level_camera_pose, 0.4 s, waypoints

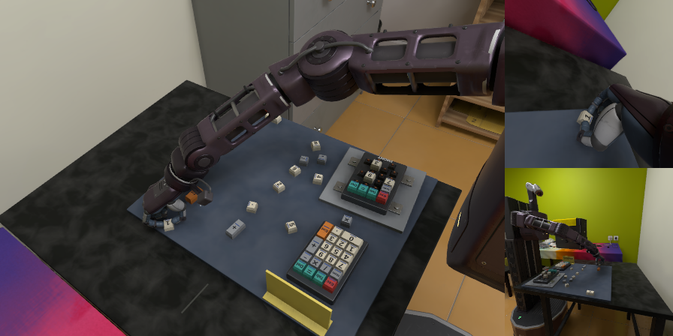R -214 646 464, 1 100 -1, -98 0 -22, 7, tips 15 24 91, 15 51 92, 6 37 58, -9 34 52, -18 33 47. Base. Camera 665, -5 72 69, 100 6 0
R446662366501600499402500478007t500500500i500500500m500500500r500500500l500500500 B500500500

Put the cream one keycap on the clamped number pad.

R450626367500600500402500479000t499503498i500497499l500501499
